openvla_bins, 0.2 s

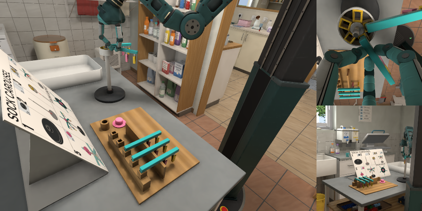R -178 -240 695, -5 79 61, 98 -7 17, 11, tips 0 -12 152, 16 9 154, -10 6 152. Base. Camera 449, 9 -83 -56

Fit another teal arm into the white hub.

129 128 131 129 118 123 0 128 128 128 128 128 128 128 128 128 128 128 128
